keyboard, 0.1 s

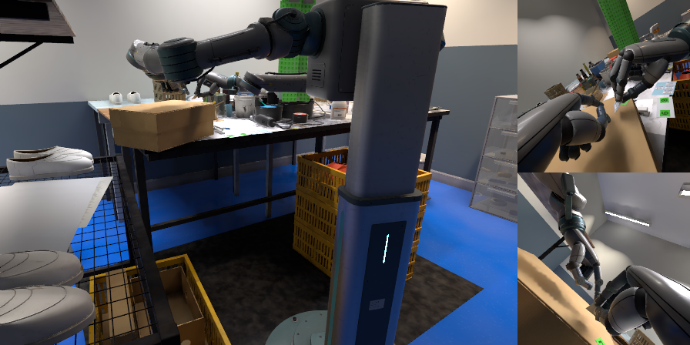R -226 111 1262, -70 64 31, -61 -77 19, 0, tips 16 42 121, 24 54 121, 6 53 122, -8 28 64, -17 31 57. L -294 132 1225, 24 95 22, -14 25 -96, 0, tips 33 -78 94, 29 -110 116, 6 -29 74, -8 -26 69, -19 -28 64. Camera 1083, 0 32 95, 100 -1 0

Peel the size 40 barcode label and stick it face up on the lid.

R> a1 f2
